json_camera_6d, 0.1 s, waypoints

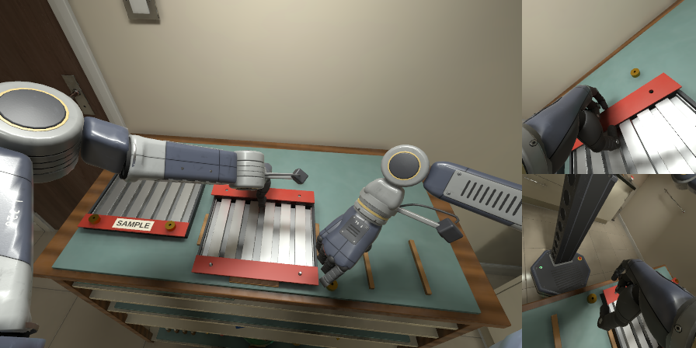R 155 191 502, 0 69 72, -78 45 -44, 33, tips 15 13 109, 15 80 110, 6 43 74, -10 40 66, -22 39 59. L 9 56 700, 4 69 72, -10 72 -69, 22, tips 17 -21 107, 17 -71 108, 6 -45 62, -10 -43 56, -22 -42 51. Base. Camera 1455, 0 -69 -72
{"right": {"position": [0.155, 0.191, 0.502], "rotation": [0.627, 0.561, -0.540, -0.779, 0.452, -0.435], "gripper": 0.033, "thumb": [0.015, 0.013, 0.109], "index": [0.015, 0.080, 0.110], "middle": [0.006, 0.043, 0.074], "ring": [-0.010, 0.040, 0.066], "little": [-0.022, 0.039, 0.059]}, "left": {"position": [0.009, 0.056, 0.700], "rotation": [0.994, 0.045, -0.104, -0.104, 0.721, -0.686], "gripper": 0.022, "thumb": [0.017, -0.021, 0.107], "index": [0.017, -0.071, 0.108], "middle": [0.006, -0.045, 0.062], "ring": [-0.010, -0.043, 0.056], "little": [-0.022, -0.042, 0.051]}, "base": [0.000, 0.000, 0.000]}

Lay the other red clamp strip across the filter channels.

{"right": {"position": [0.155, 0.191, 0.503], "rotation": [0.627, 0.561, -0.541, -0.779, 0.452, -0.435], "gripper": 0.034, "thumb": [0.015, 0.013, 0.109], "index": [0.015, 0.081, 0.111], "middle": [0.006, 0.044, 0.073], "ring": [-0.010, 0.040, 0.066], "little": [-0.021, 0.039, 0.059]}, "left": {"position": [0.009, 0.060, 0.704], "rotation": [0.994, 0.044, -0.104, -0.104, 0.717, -0.689], "gripper": 0.007, "thumb": [0.017, -0.029, 0.105], "index": [0.018, -0.063, 0.106], "middle": [0.006, -0.045, 0.062], "ring": [-0.010, -0.042, 0.056], "little": [-0.021, -0.042, 0.051]}, "base": [0.000, 0.000, 0.000]}
